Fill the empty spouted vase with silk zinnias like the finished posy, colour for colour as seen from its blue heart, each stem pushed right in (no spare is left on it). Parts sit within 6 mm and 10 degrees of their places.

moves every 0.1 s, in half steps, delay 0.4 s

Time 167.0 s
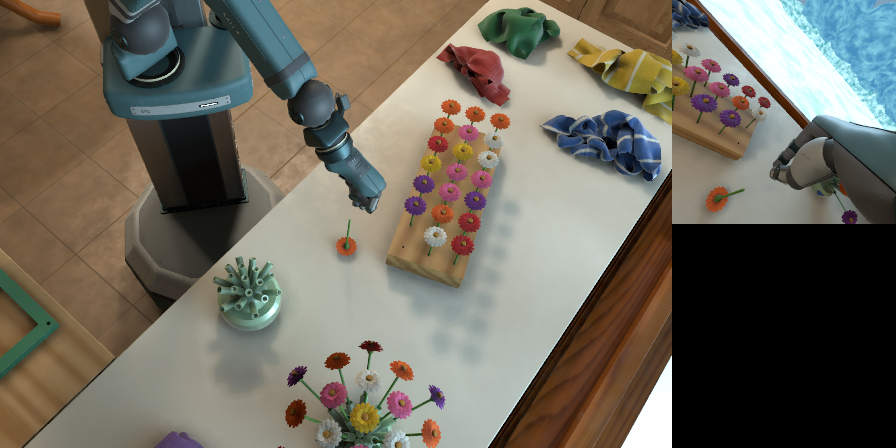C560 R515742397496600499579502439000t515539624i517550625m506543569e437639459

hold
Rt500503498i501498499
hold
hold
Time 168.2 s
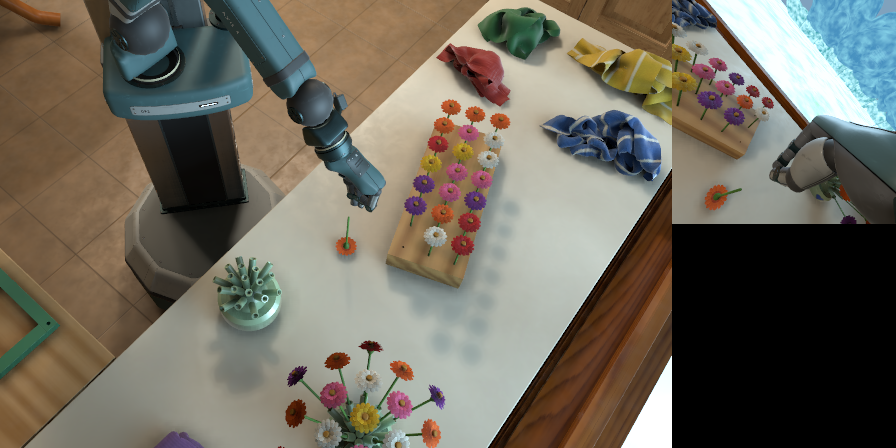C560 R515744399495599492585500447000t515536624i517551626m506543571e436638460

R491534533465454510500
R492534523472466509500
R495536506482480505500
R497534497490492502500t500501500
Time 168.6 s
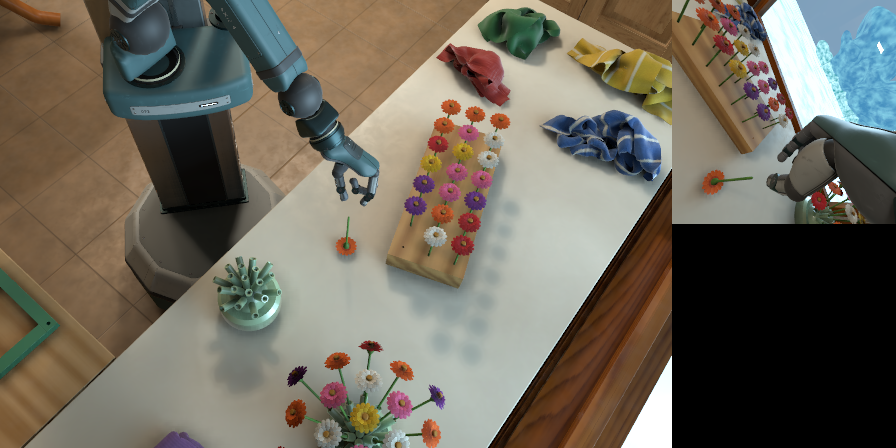C560 R512750406495593464598498482013t515527624i515567626m506543574e436637463

R498520495
hold
hold
R500500500
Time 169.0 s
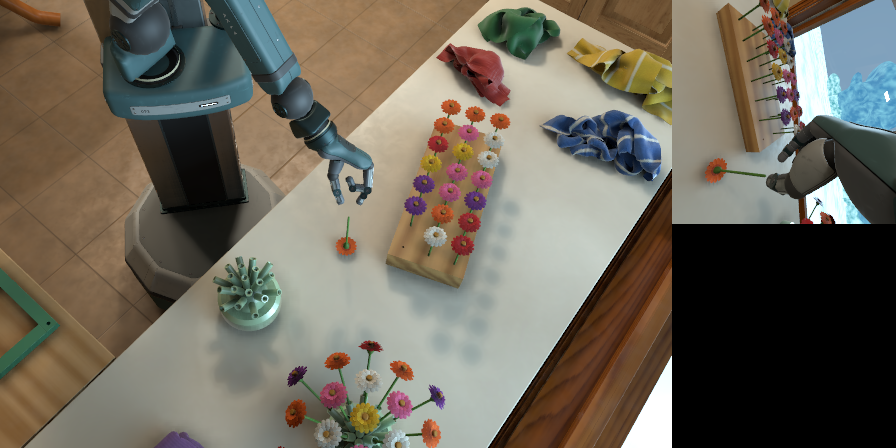C560 R511757408499586449600501499011t515528625i515565626m506543574e439639462

R501506498
R501518489
R499528482500502500500
R498532481500504500500
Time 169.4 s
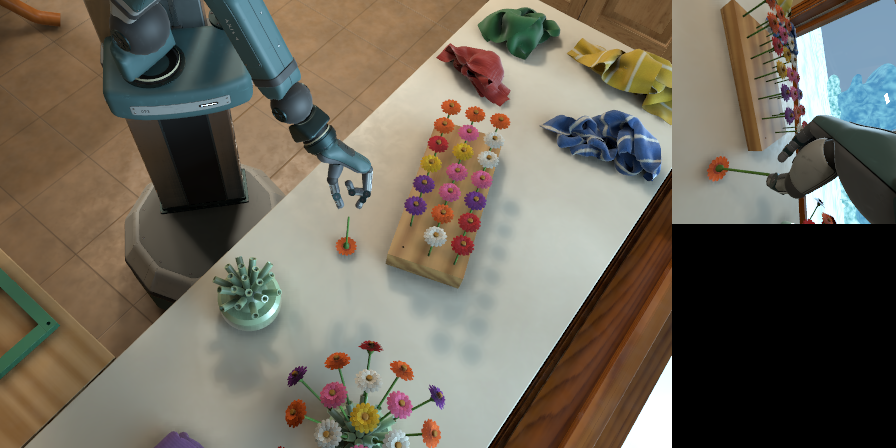C560 R511757408499586449600501499011t515529625i515565626m506543574e440639461

R498524486
R500514491500502500500
R500506496
hold
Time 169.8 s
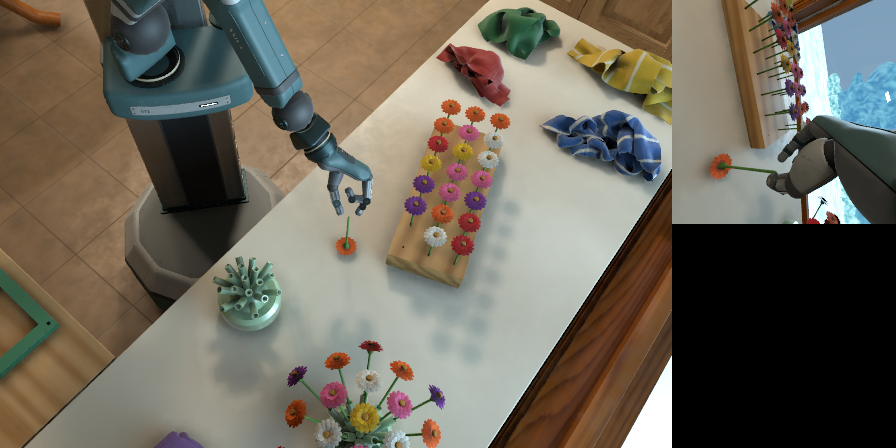C560 R511762405498586449600501497011t515529625i515565626m506543574e443642458

hold
Rt500506500i500496500
hold
Rt500506500i500495500
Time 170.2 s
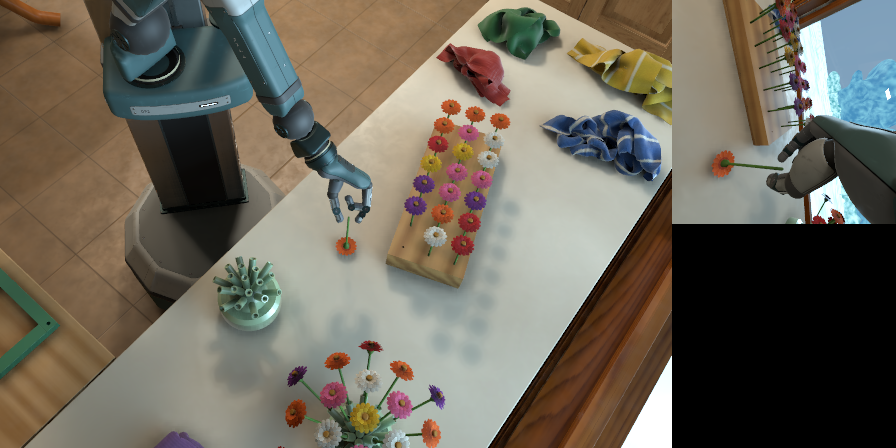C560 R511764404497586449600501497011t515529625i515565626m506543574e444643457

Rt500505500i500495500
Rt500505500i500495500
Rt500505500i500495500
Rt500505500i501495500
Rt500505500i501495500
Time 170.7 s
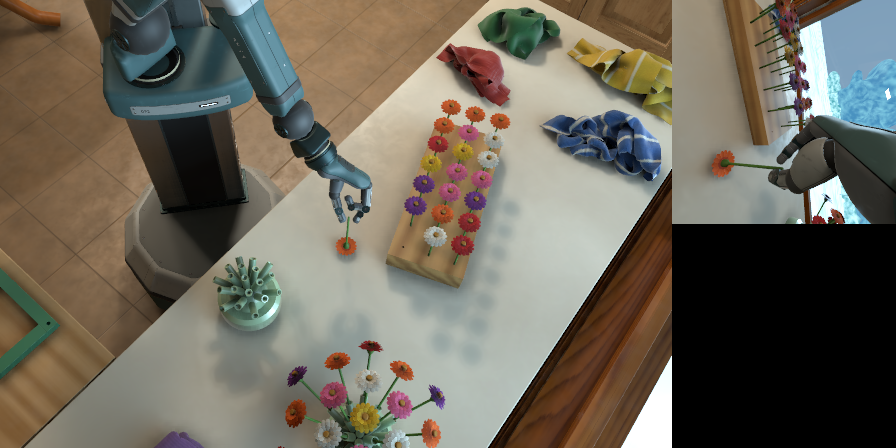C560 R511764404497586449600501497001t515535625i515560626m506543574e444643457

Rt501504498i501495498
Rt501508496i501491496m500500497
Rt502511495i502489495
Rt501511496m500500497
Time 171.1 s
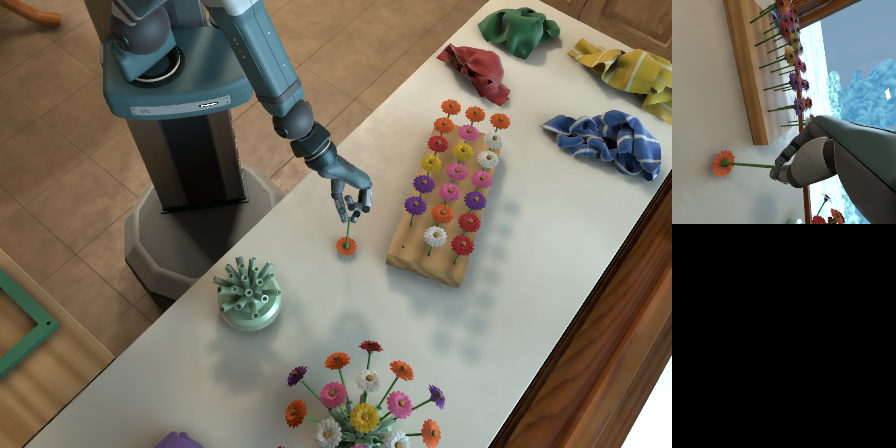C560 R511764404497586449600501497000t515540625i516556627m506543574e444643457

R500494500m500500497
R500478500m500500497
R500464500m500500497
R500458500
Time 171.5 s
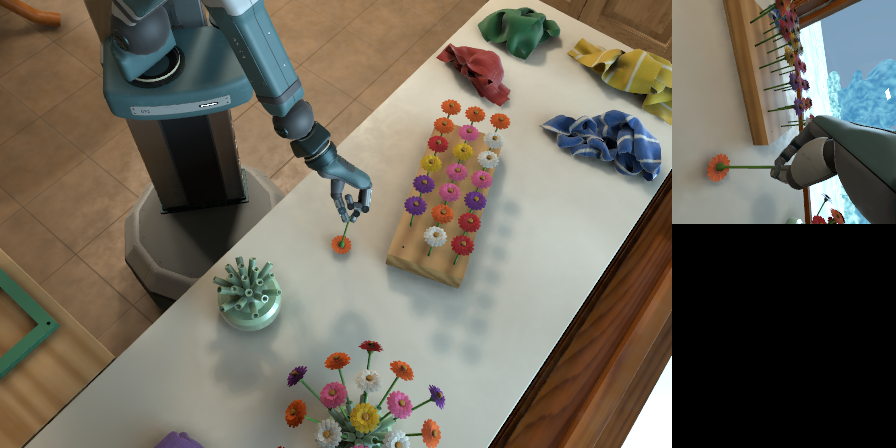C560 R511764404497586449600501497000t515541624i517554625m506544571e444643457

R500466500m500500497
R500480500
hold
Rt502510497m500500497
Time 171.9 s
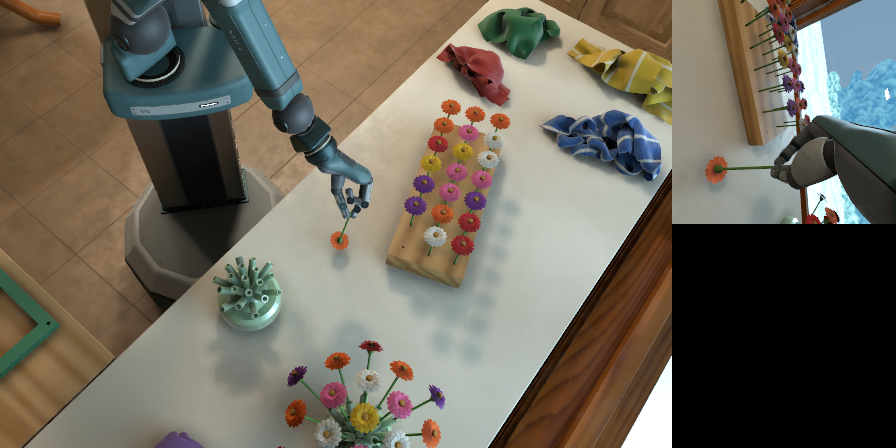C560 R511758404497586449600501497000t515541624i517554625m506544568e441640459

hold
R496500498503504499500
R487500494509514495500m500501499
R481498489515524491500
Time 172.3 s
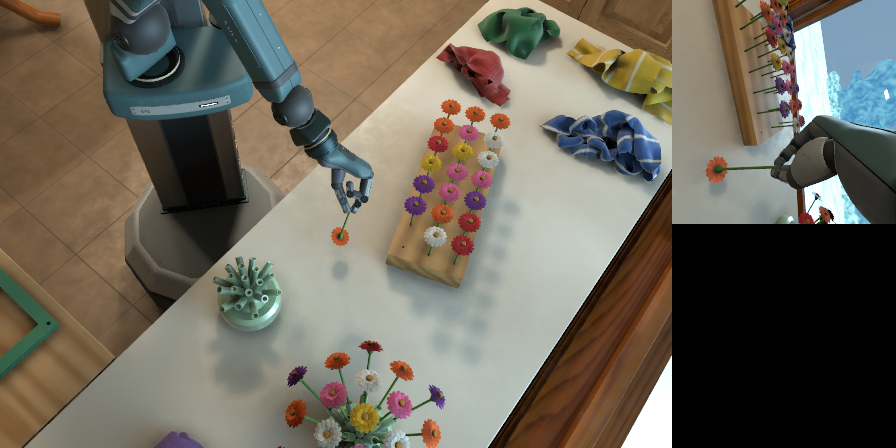C560 R511756404497586449600501497000t515541624i517554625m506544565e439639461

R474498486521532488500
R472500485524536487500
R470500484525538485500
R468498483523538484500
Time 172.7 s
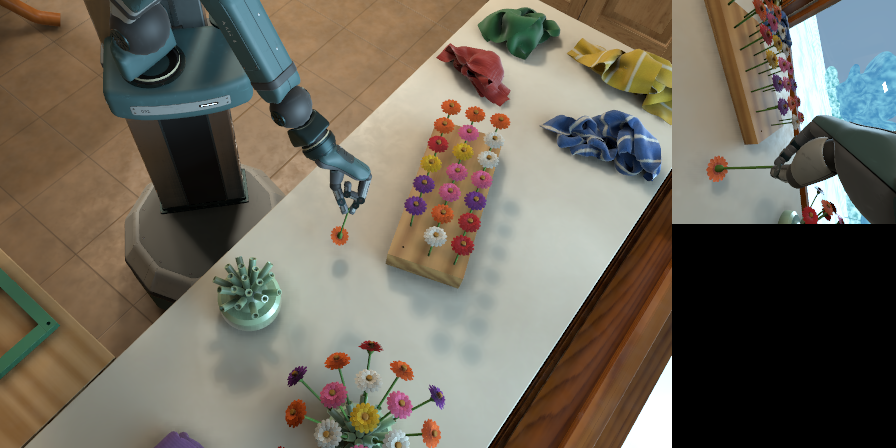C560 R509756403496589455599498488000t515541624i517554625m506545563e438639460

R468498483523538484500
R468500483523538484500
R466500482520538485500
R466500484520538485500
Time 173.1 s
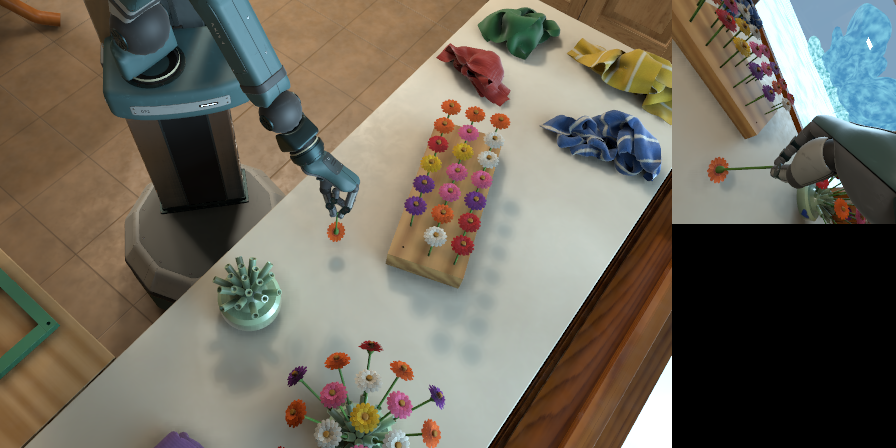C560 R503756400496596472592492461000t515541624i517554625m506545563e435638459

R466500484521540483500
R467502485521540483500
R467502485518538484500
R466504484518538484500
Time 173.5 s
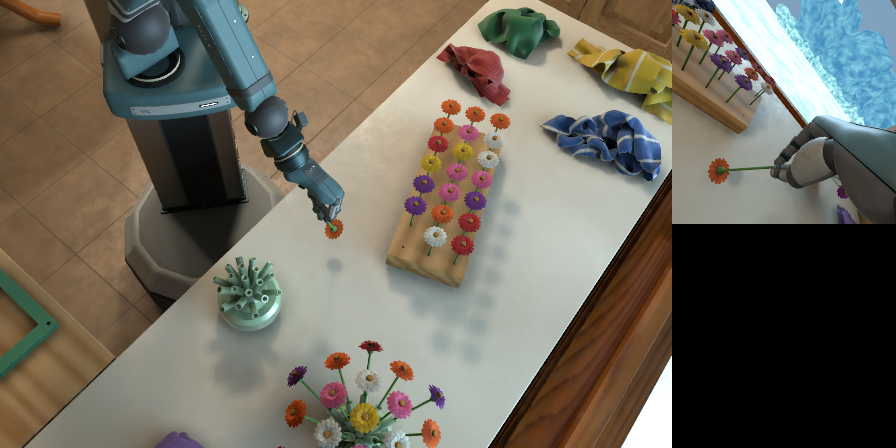C560 R497756398502599488576491436000t515541624i517554625m506545563e432637459

R466506484519540482500
R467512485518538484500
R473526487515532487500
R478544490511524490500
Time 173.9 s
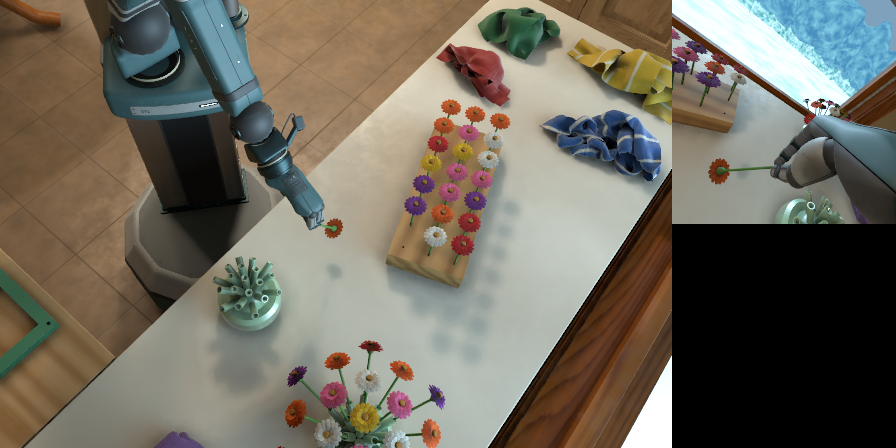C560 R490756395514599501553494416000t515541624i517554625m506545563e430637458

R487564494
R495576497
R498582499
R498582499
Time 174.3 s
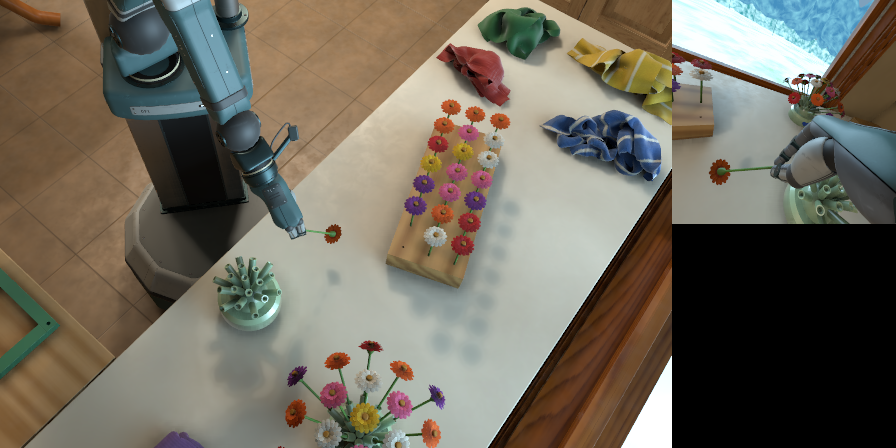C560 R485762393525596508531500405000t515541624i517554625m506545563e430639454

R498582499
R498578499
R498566499
R498548499t501508497i501492497
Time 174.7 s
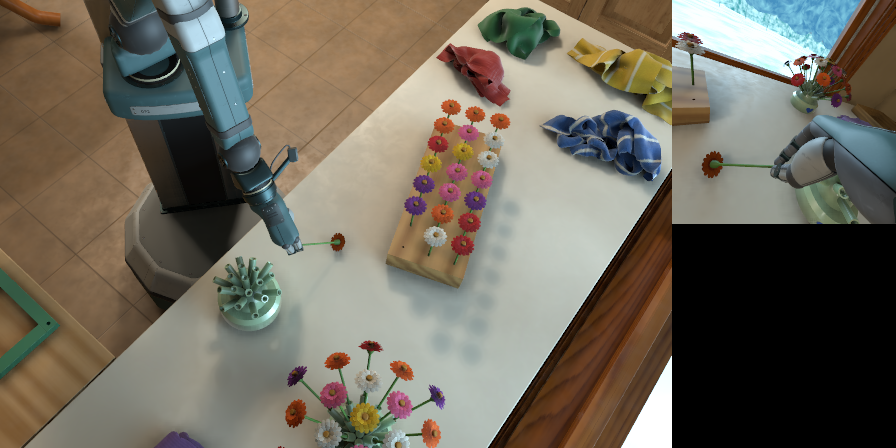C560 R485779393525596508530500405000t515541624i517554625m506545563e439647442

R497526501
Rt501508497
Rt500503499i500496499m500500501
Rm500500502
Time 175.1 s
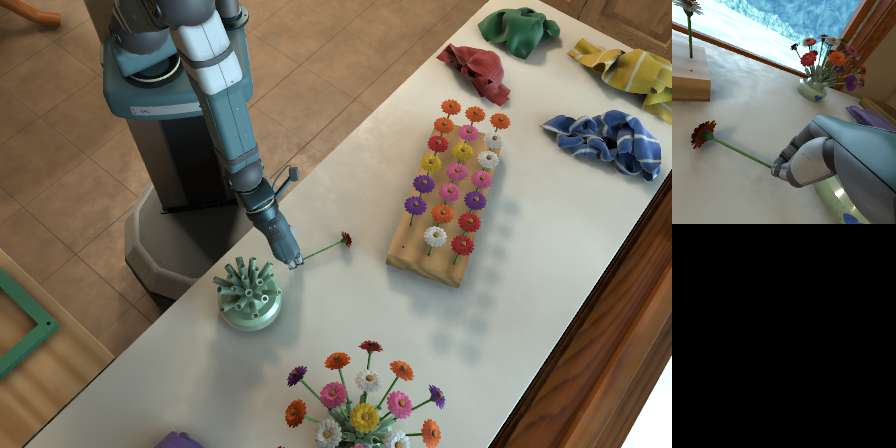C560 R485793393525596508530500405000t515543624i517553625m506545563e445658433

Rt500501499i500498499m500498503
Rt500498500i500502500m500497504
R500502500501502498500t500489501i499512501m500498505
Rt500477501i499524501m500501506
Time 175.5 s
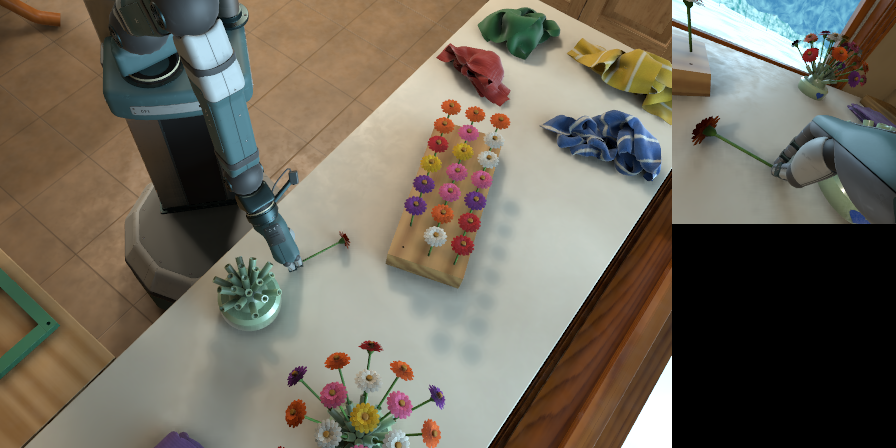C560 R485793393526596508530500405000t515543624i517552625m506545564e446658433

R500496500500500500500t500468500i499530500
R500482500t500472500i499523500m500501504
R500464500t500484500i500512500m500500503
R500440500t500496500i500503500
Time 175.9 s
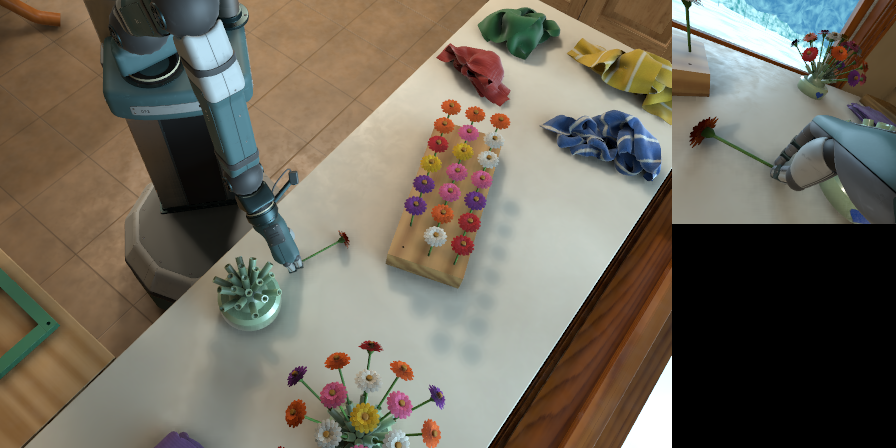C560 R485794393526596508529500404004t515533624i516562625m506542570e446659433

R500424500
R500422500
R500436500
R500464500
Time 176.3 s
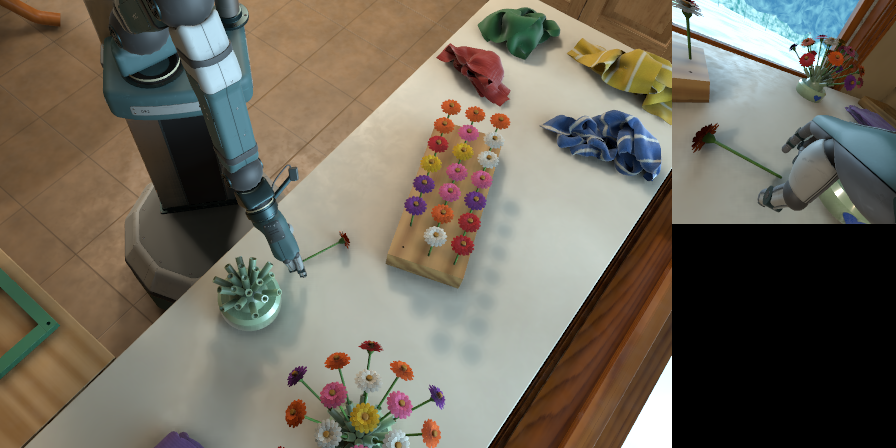C560 R485787393526596508530500405041t515507624i515584625m506543574e443653437

hold
hold
hold
hold
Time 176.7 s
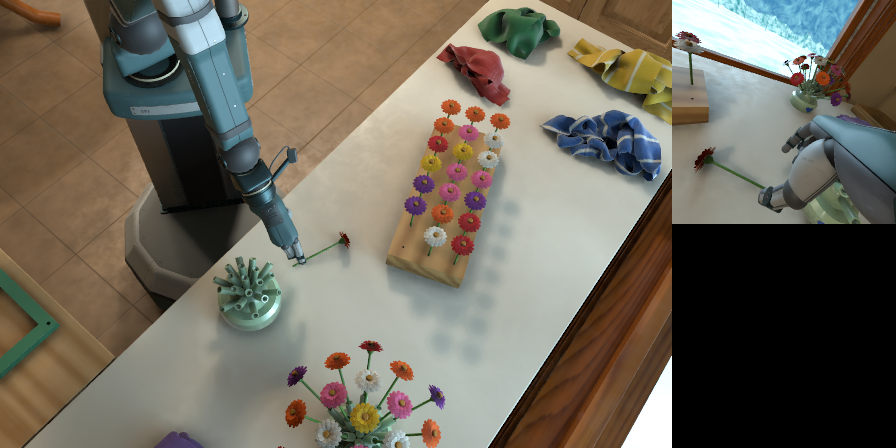C560 R485774393526596508530500405040t515509624i515584625m506543574e436644446

R523502517494496493500
R550506534490492484500
R573514551486488478500
R581522557486486474500
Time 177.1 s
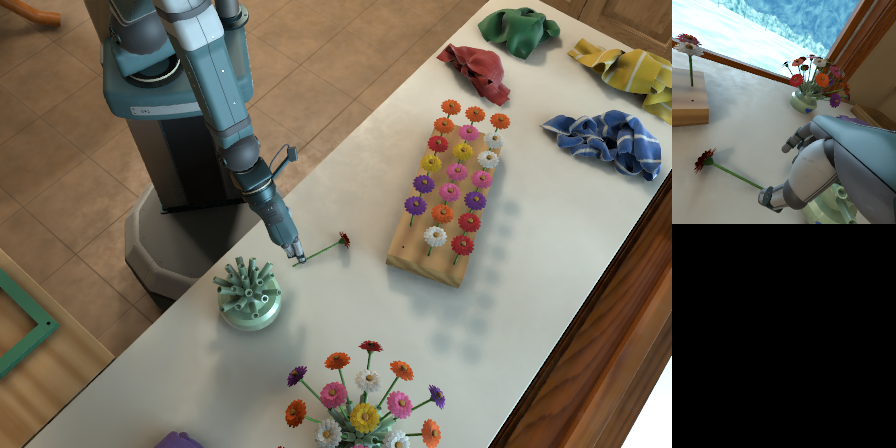C560 R485774393526596508530500405040t515509624i515584625m506543574e436644446

R568530543490488480500
R545534523496492489500
R522524510
hold
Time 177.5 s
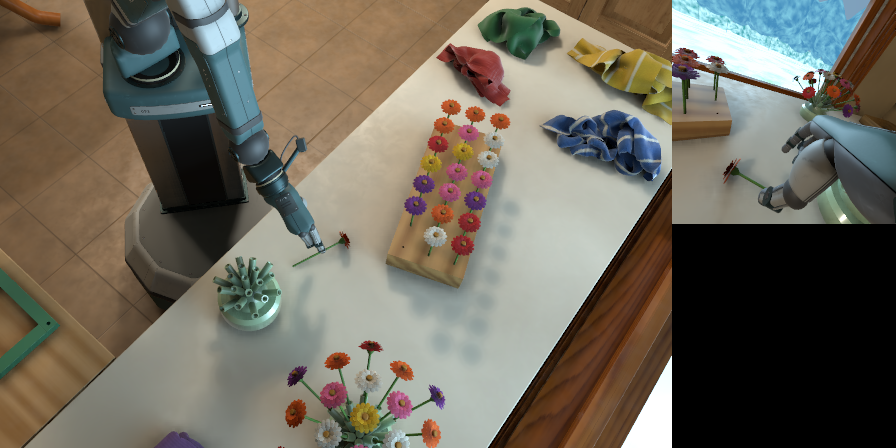C560 R498776402539592502536487408040t515509624i515584625m506543574e445649445

R503500503499500497500
R502500501
hold
R501504498t500506500i500495500
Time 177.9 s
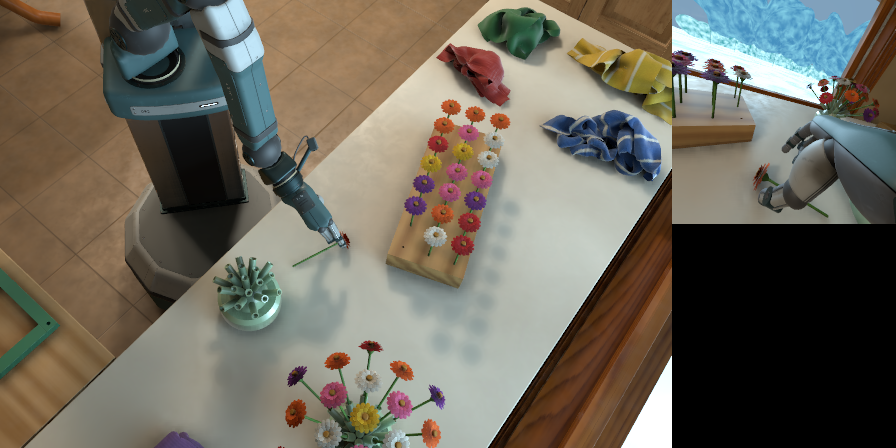C560 R504781405543590502539483409040t515509624i515584625m506543574e451654443

R512522499504498502500
R522542499505498503500i500495500
R524546500504498502500t500504500i500495500
R517536501500498500500t500503500i500495500
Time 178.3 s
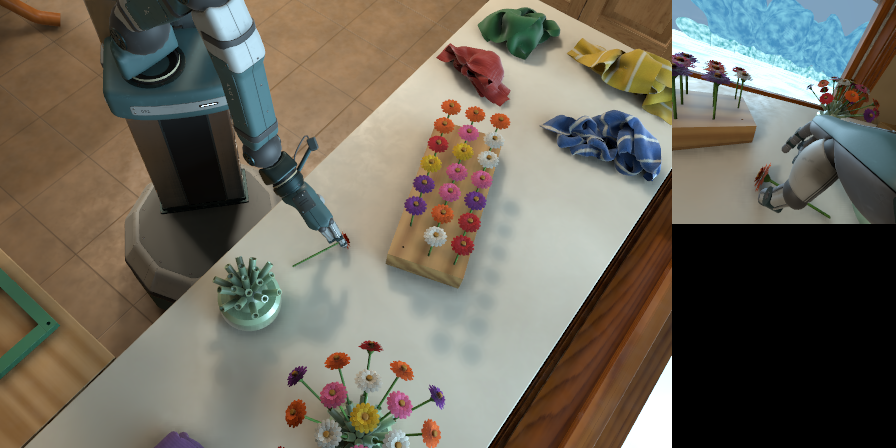C560 R505781405544590501539483409038t515510624i515583625m506543574e452655443

R508518502500498500500t500503500i500495500
Rt500504500i500495500
R500500500t500499500i500495500
Rt500503500i500497500
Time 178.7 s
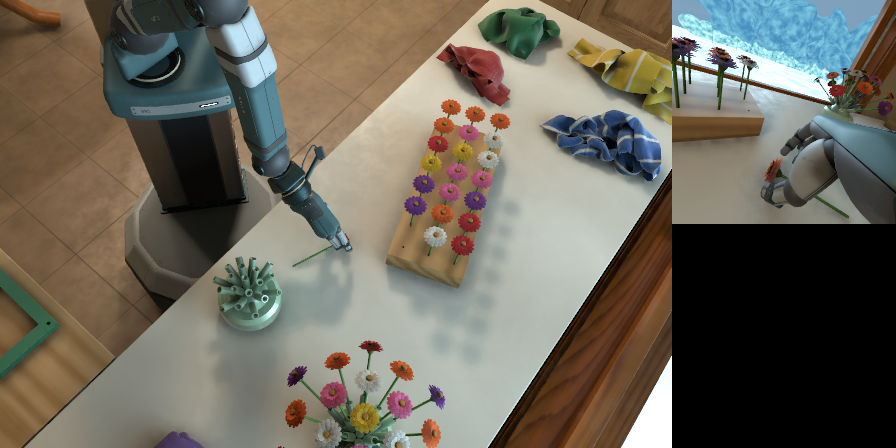C560 R509790405543590504540485410029t515516624i515576625m506543574e457662440

Rt500505499i500496499m500500497
R500498500i500497499
R500488500t500507499i500495499m500500497
R500474500m500500497
